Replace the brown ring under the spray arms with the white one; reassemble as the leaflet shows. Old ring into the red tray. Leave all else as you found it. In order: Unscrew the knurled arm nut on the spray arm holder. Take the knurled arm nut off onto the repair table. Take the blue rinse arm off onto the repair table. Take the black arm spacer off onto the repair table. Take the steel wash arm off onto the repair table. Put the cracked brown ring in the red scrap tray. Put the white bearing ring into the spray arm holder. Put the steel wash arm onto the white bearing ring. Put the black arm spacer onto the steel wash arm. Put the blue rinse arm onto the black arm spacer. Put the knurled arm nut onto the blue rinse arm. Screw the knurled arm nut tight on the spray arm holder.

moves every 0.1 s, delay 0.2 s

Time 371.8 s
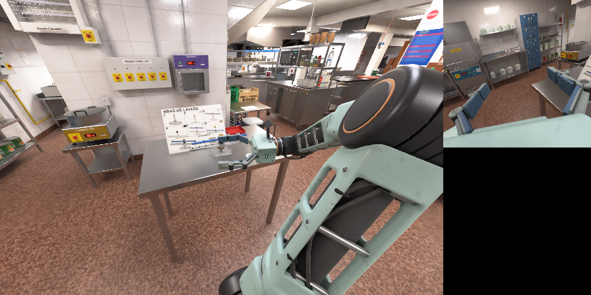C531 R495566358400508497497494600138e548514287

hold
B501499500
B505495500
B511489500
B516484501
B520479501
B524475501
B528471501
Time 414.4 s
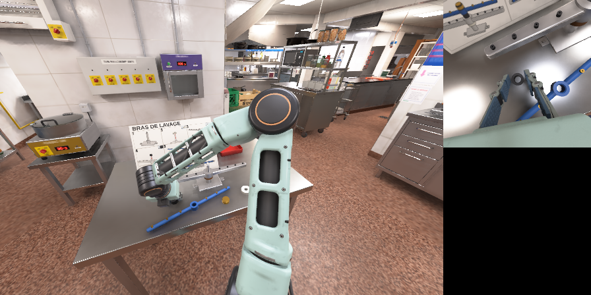C531 R445630361492586551599500516045e527526325

hold
hold
hold
R500493500
R500480500
R503466503500503500500e511491485
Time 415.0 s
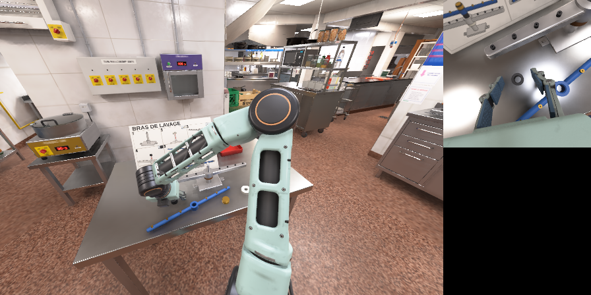C531 R445630361492586551599500516072e527526325

R508458508500508500500e513491483
R514462512501512500500e508491484
R518470515501515500500
R519481517500518499500
R520489518500518499500
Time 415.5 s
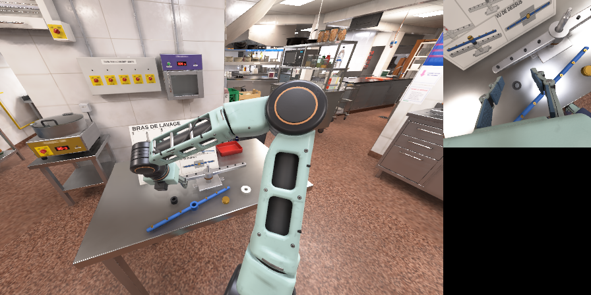C531 R449612365498585552600501502072e532522318

R520494518501518499500
R521495518502518499500
R519496517501518500500
R521497517501518500500e494503506
R521497518501518499500
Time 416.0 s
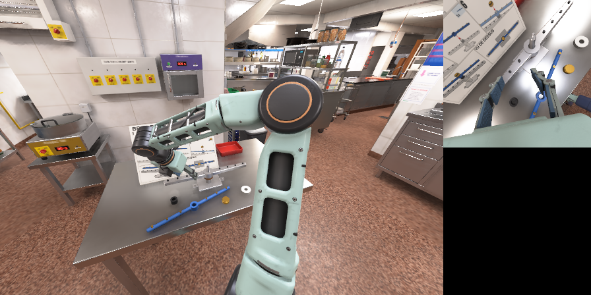C531 R459607374515585550596500472072e529519315

R520497518501518499500
R519498517501518499500
R520499517501517500500
R521500518501518500500
R520503517500518499500
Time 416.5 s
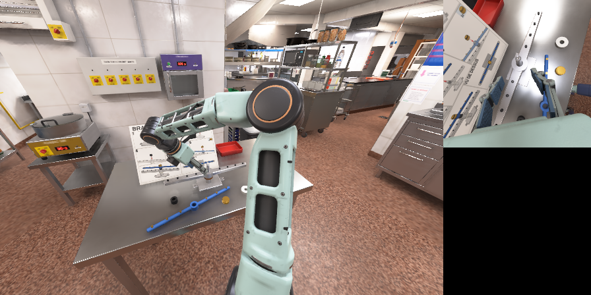C531 R471605385533584542579500438072e525521319

R516512514500515499500
R511523509501510499500e498514518
R507526505501505500500
R503522502
R500514500
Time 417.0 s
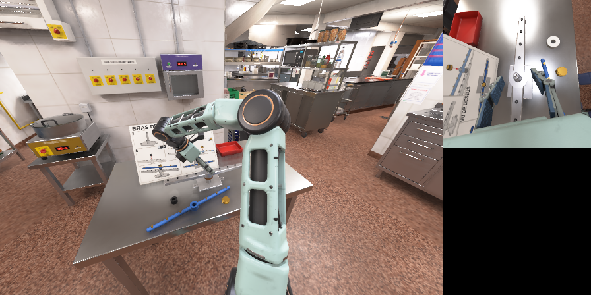C531 R479612392543584532560500420072e522527327

hold
R500501500
hold
hold
R500500500500500500460
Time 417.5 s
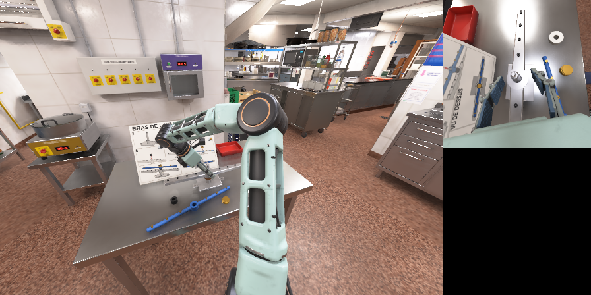C531 R480617392543584532559500420072e522529329

R500500500500500500460
R500500500500500500460
R500500500500500500460
R499500500500500500460
R499500500500500500490
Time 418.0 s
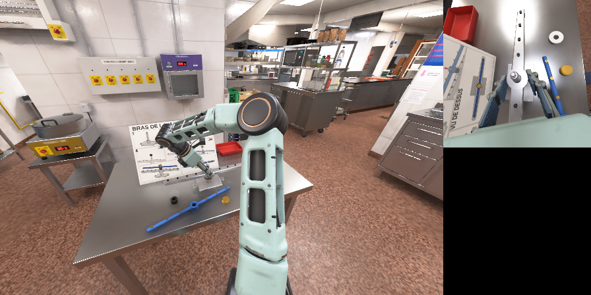C531 R480617392543584532559500420048e522529329

R500500500500500500490
R500500500500500500490
R500493500
R500481500
R501469500
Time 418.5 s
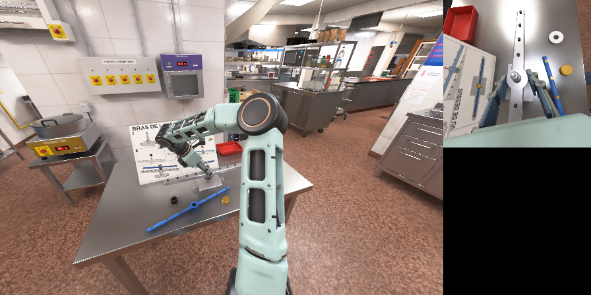C531 R480617392543584532559500420047e522529329

R500463500e501490488
R500460500e501492489
R501462500
R508465501500502499500
R520470503500505499500
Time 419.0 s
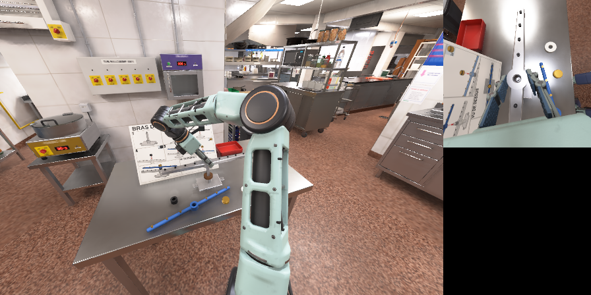C531 R480599392543584532560500420047e523524324

R534481506500508500500
R544494508501510500500e516497493
R549503509501510499500e519500496
R551507508500511499500
R551508508500511500500
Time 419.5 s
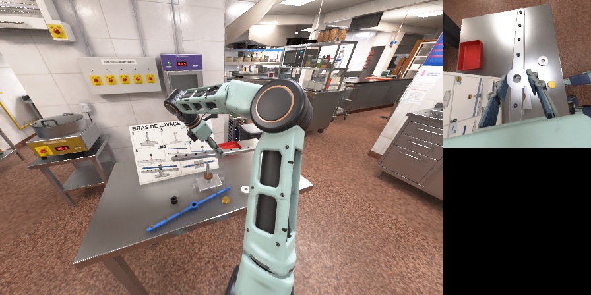C531 R493589395546585527551500414047e527521318

R550508509500511500500
R550508509500511499500e516506502
R550508508500511499500e517508503
R549509508500510499500e516508504
R547512508500510499500e515509505
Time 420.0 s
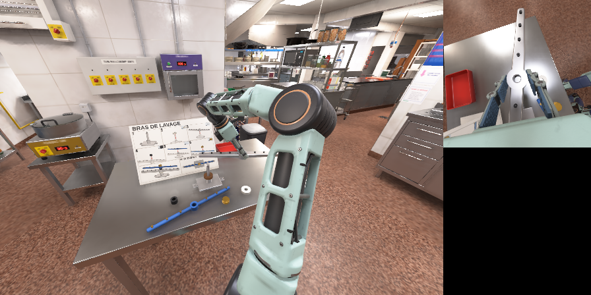C531 R524595401551584516530500404047e536523317

R541520507501509500500e515511507
R532530505501507500500
R523538503500505499500
R514542502
R507541501500501500500e509515512
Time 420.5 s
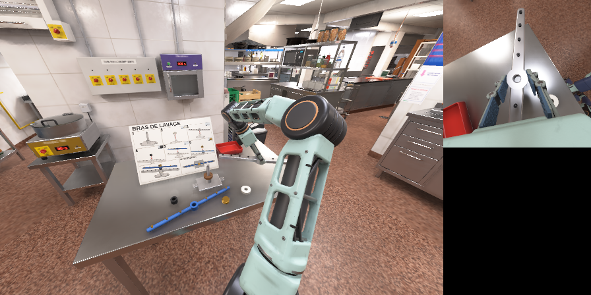C531 R547607405553584507513500401047e545528321

R503539500e509515512
R502534500e506513510
R500524500e503509507
R499513500501500500500e502505504
hold
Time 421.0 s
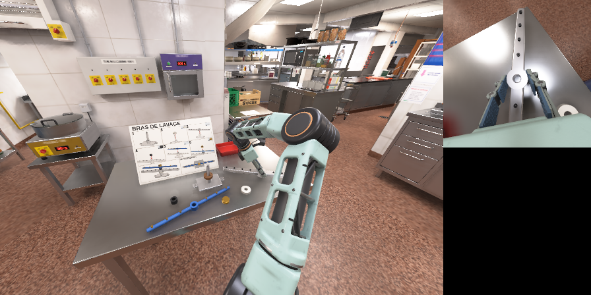C531 R550628405554584505511499401047e549536327

R499500499
hold
hold
R500501500500500500520
hold
hold
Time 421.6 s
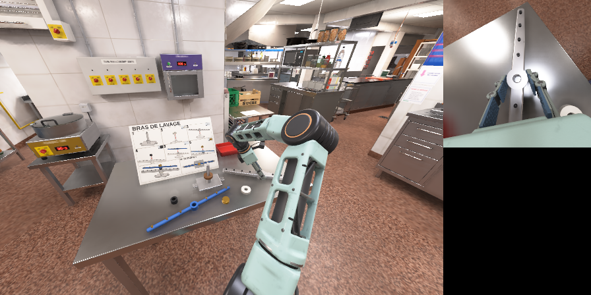C531 R550630405554584506511500401048e550538329

hold
hold
hold
R498492499500499500500
R496479499500498500500
R487471497500493500500
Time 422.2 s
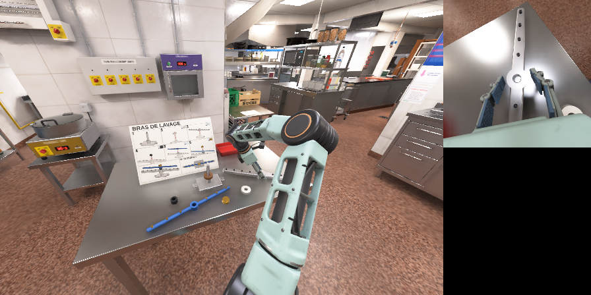C531 R550630405554584506511500401068e550538329

R475471496500486499500
R466474494500482499500e491480481
R463478493500481499500e493483482
R464482493500481499500
R464483494500481500500
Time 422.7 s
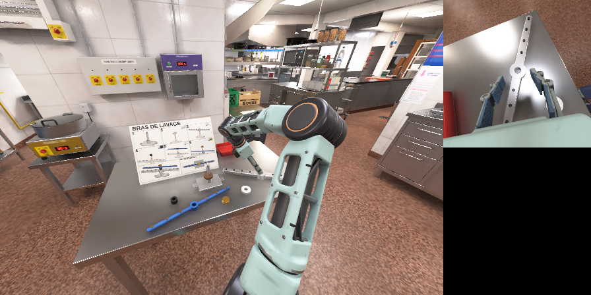C531 R540617403552584516529500404068e546529321

R464483494500482500500
R464483493500481500500
R464484494500481500500e496490484
R464483494500481500500e498492485
R463483494500481500500e497492485
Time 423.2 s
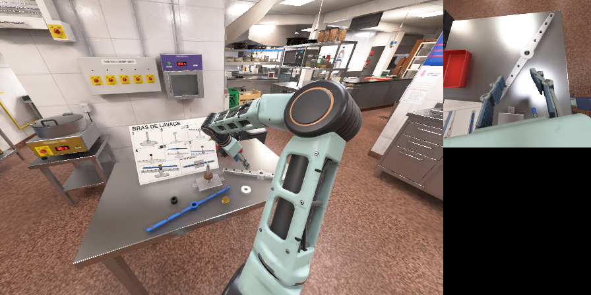C531 R520607399544582535562500421068e541520310

R464483493500481500500e497492485
R464484493500482500500e500494487
R464484494501482500500e502497490
R463489494501481500500
R464500493500481500500
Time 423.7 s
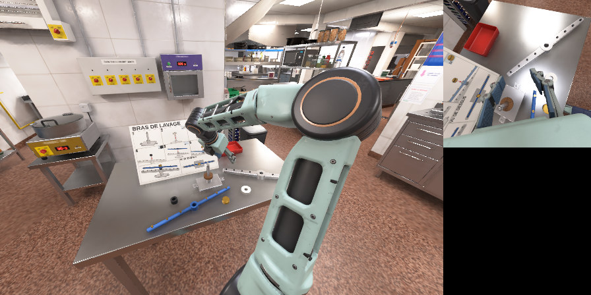C531 R500598395530582549585500448068e540516302

R469516495500483500500
R477533496501488500500
R486543497501493501500
R493544498500496501500e497508520
R497538499
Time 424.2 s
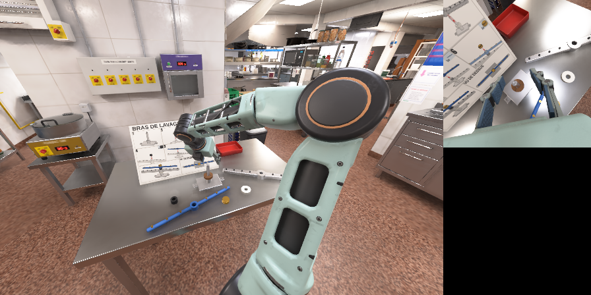C531 R483603392514581557597499477068e540516303

R499528500
R500515500
R501507500
hold
hold
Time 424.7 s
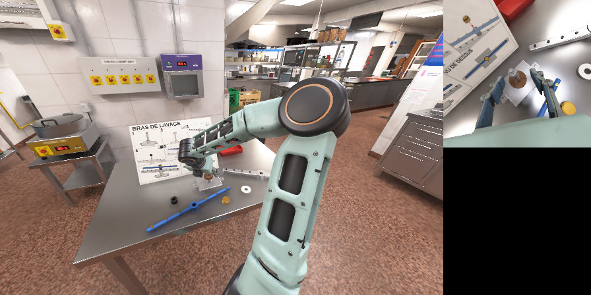C531 R481620391512581558598500480068e538520311

hold
R500499500500500500460
R500499500500500500460
R500500500500500500460
R500500500500500500460
R500500500500500500460
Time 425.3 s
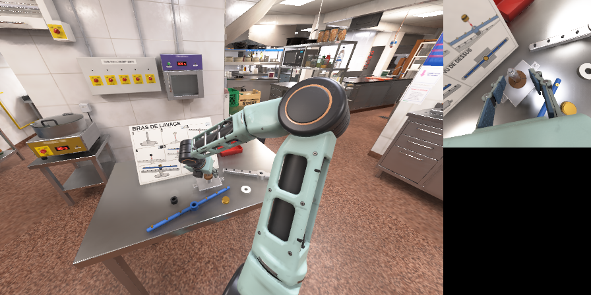C531 R481620391511581558598500480058e538520312

R500500500500500500490
R500500500500500500490
R500500500500500500490
R500493500
R499481500
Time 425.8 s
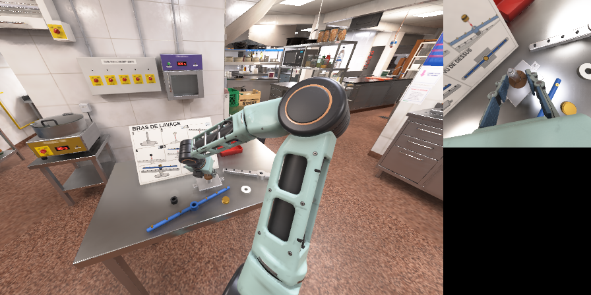C531 R481620391511581558598500480044e538520312

R499470499e504493484
R500466499e506494484
R500464500e505495485
R500463500
R503467507
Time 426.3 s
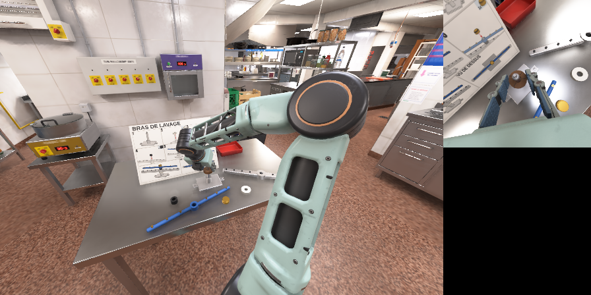C531 R480609391511581558598501481044e540517305

R507474518
R512484531
R517494541500501500500
R518500546
R519503548e506519529
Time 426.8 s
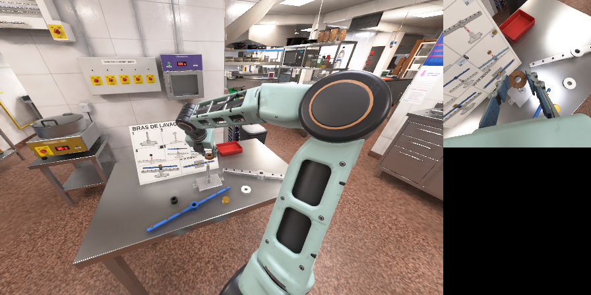C531 R483593399512581557598500480044e542517304

R520503548e506521530
R521504549501501500500e504522530
R520503548e501521528
R519503548e499522527
R520503548e497524528
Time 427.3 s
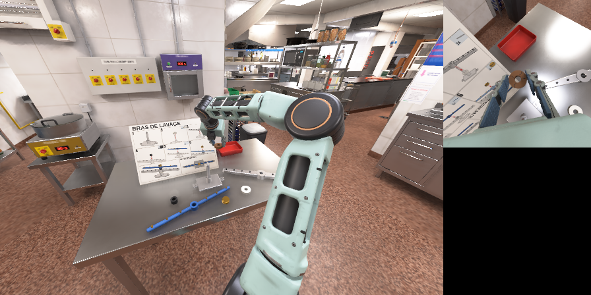C531 R494594425512582556598500479044e545528321

R520503549502501500500e495526528
R519503548e491527528
R519503549e486529529
R518508546502501499500e484530528
R516517541
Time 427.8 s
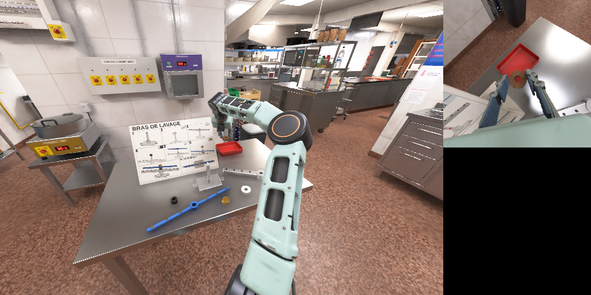C531 R504596451513582556597500478044e542542337

R513528533
R509536523
R505536513
R502531506
R501520502
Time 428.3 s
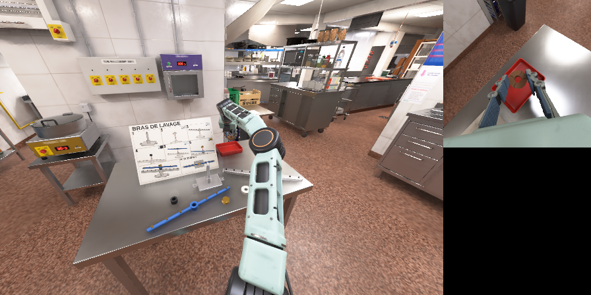C531 R512608471514581557597500477044e534559349

R501508500
hold
hold
hold
hold
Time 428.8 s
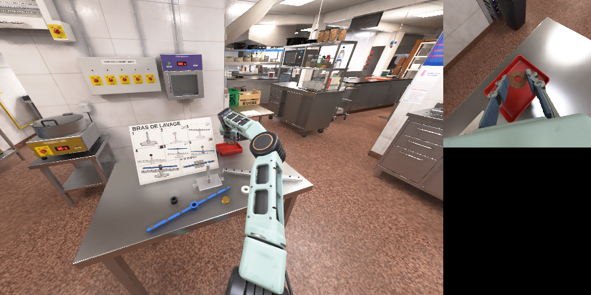C531 R513617473514581557597500477044e536562350

R494508501
R489517501
R491523501e499511505
R497522501
R500519500
R500514500
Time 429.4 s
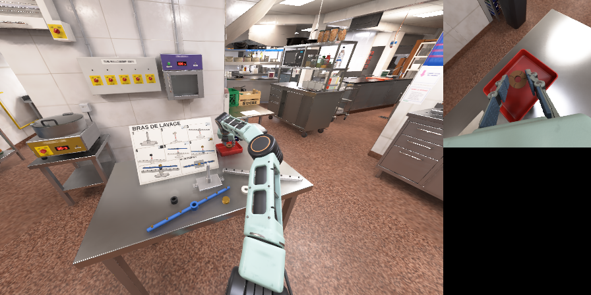C531 R510625473514581557597500476044e535564352

R500507500
hold
hold
R501503499499500500517
hold
hold
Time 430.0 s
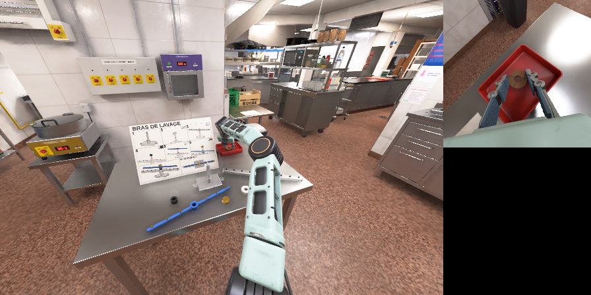C531 R510629473514580558597500477044e536566352

R499502500
hold
hold
R500494500
R500481499
R502470489500503500500
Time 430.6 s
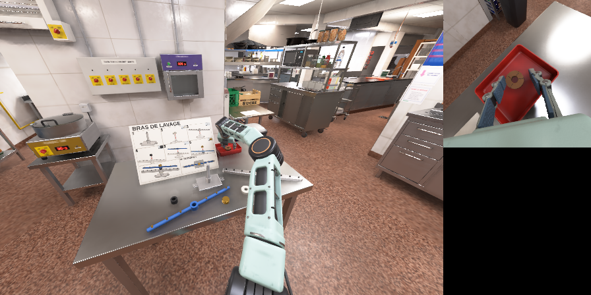C531 R510629473514581557597500477061e536566352

R505470472499506500500e514471483
R507479459499508500500e521466477
R508490451499509500500e521465473
R509499447498510500500e519467471
R509502447498510501500e514470472
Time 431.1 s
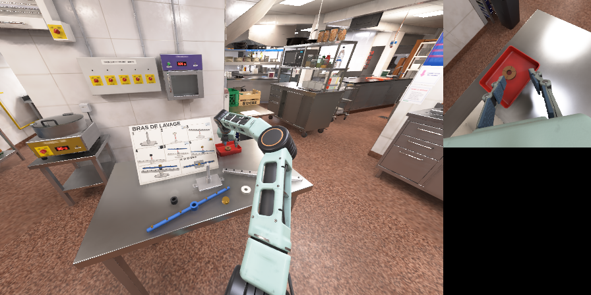C531 R512617460519581556595500468061e540555346

R508503446498510501500e511471471
R508502446498510501500e508473472
R508502447497510501500e505475472
R508503447497510501500e503476472
R508503446498510500500e501477471
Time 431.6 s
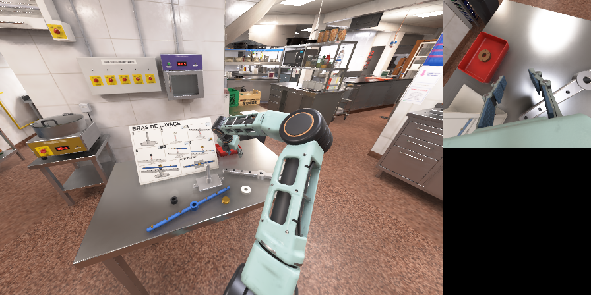C531 R517618431527582551588501452061e548537329

R508502447498510500500e498478470
R508502446498510501500e496478469
R507502447498510501500e494479469
R508502448498510501500e492480468
R508502448498510501500e489481467
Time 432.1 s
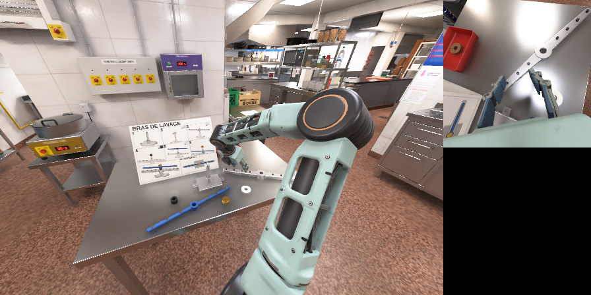C531 R521619402535583544578501437061e548524312

R507502453498509501500e488483469
R504502465498507501500e490489477
R503502477498505501500
hold
R500500498499501500500
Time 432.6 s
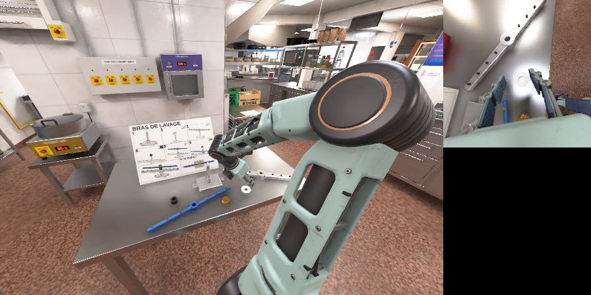C531 R525620378539584536567501426061e543514295

hold
hold
hold
R502512504500500500504
R504523506
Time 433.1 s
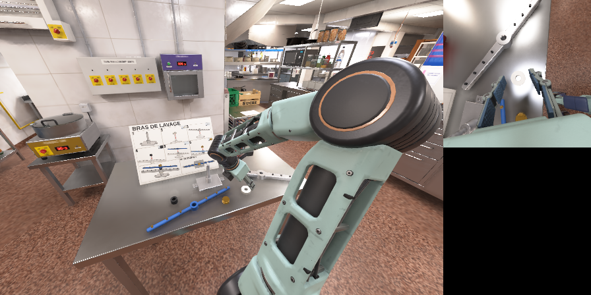C531 R525620377540585535566500425061e542513293

R503525504
R501518501
R500509500
R500503500
hold
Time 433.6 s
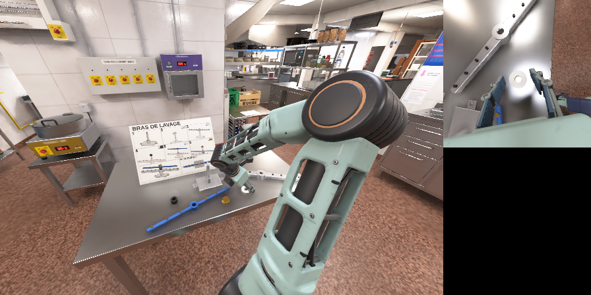C531 R526630379540585535566500425065e544517301

hold
R500500500500500500460
R500500500500500500460
R500500500500500500460
R500500500500500500460
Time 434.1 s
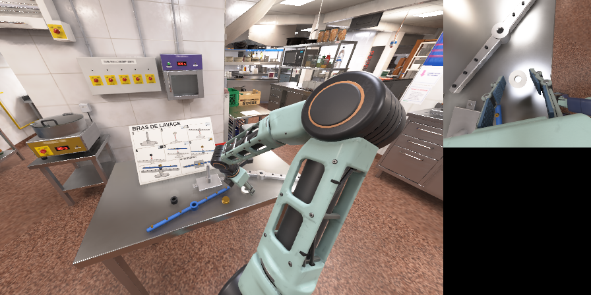C531 R526630379540585535566500425060e544517301

R500500500500500500460
R500500500500500500490
R500498500500500500490
R499488500500499500490e500496492
R495476502500498500500e497493484
